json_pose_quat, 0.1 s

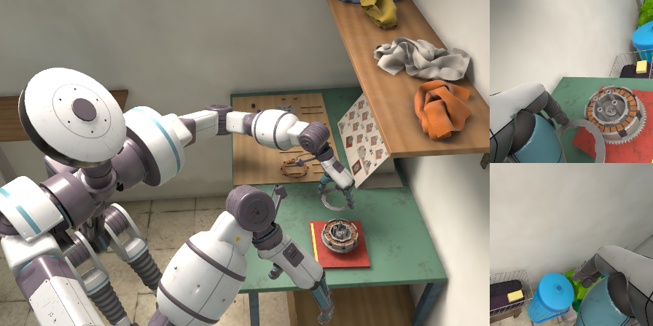R 687 100 458, 0 0 -100, 100 0 0, 119, tips 21 -14 152, 30 130 154, 6 130 155. L 469 645 139, 0 4 -100, -100 -10 0, 69, tips 21 2 154, 21 -119 156, 8 -56 78. Base. Camera 959 -336 1351, -50 52 -69, 75 66 -4
{"right": {"position": [0.687, 0.100, 0.458], "rotation": [0.001, -0.707, -0.708, -0.001], "gripper": 0.119, "thumb": [0.021, -0.014, 0.152], "index": [0.030, 0.130, 0.154], "middle": [0.006, 0.130, 0.155]}, "left": {"position": [0.469, 0.645, 0.139], "rotation": [0.013, -0.741, 0.671, 0.012], "gripper": 0.069, "thumb": [0.021, 0.002, 0.154], "index": [0.021, -0.119, 0.156], "middle": [0.008, -0.056, 0.078]}, "base": [0.000, 0.000, 0.000]}

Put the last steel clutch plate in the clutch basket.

{"right": {"rotation": [0.002, -0.706, -0.708, -0.002]}, "left": {"position": [0.505, 0.606, 0.141], "rotation": [0.013, -0.713, 0.701, 0.009], "gripper": 0.054, "thumb": [0.021, -0.005, 0.154], "index": [0.021, -0.112, 0.156], "middle": [0.009, -0.056, 0.078]}}
